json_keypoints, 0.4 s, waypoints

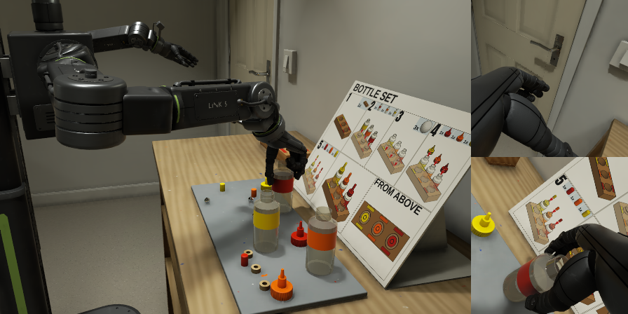R 445 -431 89, 0 0 -100, 99 13 0, 54, tips 13 6 105, 20 73 106, 5 72 105, -8 34 56, -18 33 50. L 523 331 254, 55 -57 -61, -72 -70 0, 81, tips 13 10 103, 18 -89 104, 3 -90 105, -11 -90 102, -24 -88 86. Base. Camera 3 -1088 406, 42 85 -33, 89 -45 0
{"right": {"points": [445.1, -430.0, 208.5, 408.1, -435.4, 88.6, 481.8, -425.7, 88.4], "thumb": [12.9, 5.5, 104.7], "index": [19.6, 72.6, 105.5], "middle": [5.2, 72.2, 105.3], "ring": [-8.1, 33.7, 55.6], "little": [-17.9, 32.8, 50.2]}, "left": {"points": [456.6, 398.6, 327.4, 486.4, 295.6, 253.6, 558.7, 365.6, 253.7], "thumb": [12.7, 10.4, 103.3], "index": [17.7, -89.1, 104.2], "middle": [3.3, -89.6, 105.2], "ring": [-10.5, -90.1, 102.1], "little": [-23.7, -87.9, 85.7]}, "base": [0.0, 0.0, 0.000]}

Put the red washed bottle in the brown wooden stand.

{"right": {"points": [445.2, -430.0, 208.6, 414.3, -434.7, 88.7, 475.7, -426.6, 88.6], "thumb": [13.0, 11.7, 104.7], "index": [19.5, 66.0, 105.5], "middle": [5.2, 64.4, 105.3], "ring": [-8.2, 33.5, 56.1], "little": [-18.2, 32.8, 49.7]}, "left": {"points": [456.5, 398.6, 327.4, 486.3, 295.6, 253.7, 558.5, 365.6, 253.8], "thumb": [12.6, 10.3, 103.3], "ring": [-10.6, -90.1, 102.1]}, "base": [0.0, -0.1, 0.000]}
